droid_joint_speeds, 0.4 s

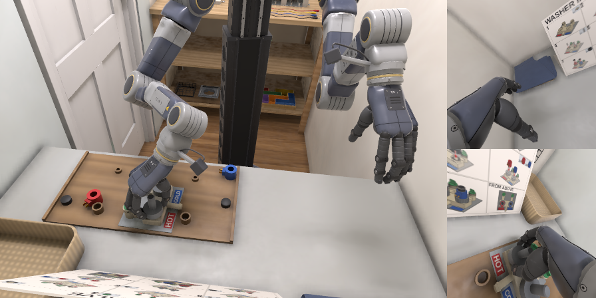R joints 57 38 -72 92 0 -98 81, 491 -356 53, 0 1 -100, 39 -92 -1, 39, tips 15 19 124, 25 73 125, 6 72 125, -10 43 56, -22 42 51. L joints -14 51 -2 89 -7 -103 11, 582 81 257, 1 -1 -100, -100 2 -2, 96, tips 15 12 123, 21 -106 124, 4 -106 125, -13 -107 122, -28 -104 102. Torso joints 603. Base. Camera 965 -286 657, -73 15 -67, 17 99 4

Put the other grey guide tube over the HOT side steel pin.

[0.11, -0.02, -0.07, 0.08, 0.02, 0.10, -0.17, 0.50, 0.001, -0.027, 0.003, -0.001, 0.021, 0.003, 0.001, 0.021, 0.003, 0.000, 0.000, 0.000, 0.000, 0.000, 0.000, 0.00, 0.00, 0.00, 0.00, 0.00, 0.00, 0.00, 0.00, 0.000, 0.000, 0.000, 0.000, 0.000, 0.000, 0.000, 0.000, 0.000, 0.000, 0.000, 0.000, 0.000, 0.000, 0.000, 0.000, 0.000, 0.000, 0.000]
